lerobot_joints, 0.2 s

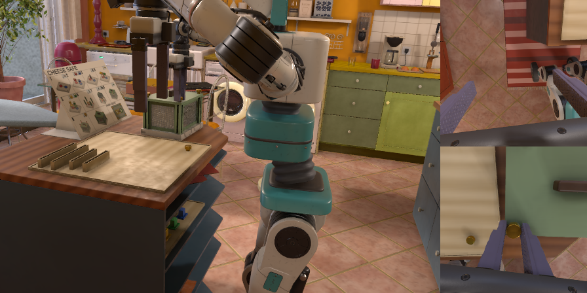R joints 91 63 -79 108 -86 101 63, 429 -312 1031, 0 1 -100, -29 -96 -1, 24. L joints 155 76 -120 116 -61 114 -138, 310 370 1170, 0 0 -100, 0 -100 0, 128. Torso joints 397. Base. Camera 38 1182 1356, 14 -94 -32, -98 -16 5
{"right_j1.pos": 91.0, "right_j2.pos": 63.0, "right_j3.pos": -78.6, "right_j4.pos": 108.0, "right_j5.pos": -85.5, "right_j6.pos": 101.2, "right_j7.pos": 62.6, "right_grip.pos": 19, "left_j1.pos": 155.0, "left_j2.pos": 76.2, "left_j3.pos": -119.8, "left_j4.pos": 116.1, "left_j5.pos": -61.4, "left_j6.pos": 113.7, "left_j7.pos": -137.8, "left_grip.pos": 100, "t1.pos": 397.0, "forward.pos": 0.0, "left.pos": 0.0, "turn_left.pos": 0.0}

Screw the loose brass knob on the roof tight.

{"right_j1.pos": 91.2, "right_j2.pos": 62.7, "right_j3.pos": -79.2, "right_j4.pos": 107.8, "right_j5.pos": -85.7, "right_j6.pos": 101.2, "right_j7.pos": 89.7, "right_grip.pos": 16, "left_j1.pos": 154.9, "left_j2.pos": 76.4, "left_j3.pos": -119.9, "left_j4.pos": 116.4, "left_j5.pos": -61.7, "left_j6.pos": 113.5, "left_j7.pos": -137.8, "left_grip.pos": 100, "t1.pos": 399.1, "forward.pos": 0.0, "left.pos": 0.0, "turn_left.pos": 0.0}
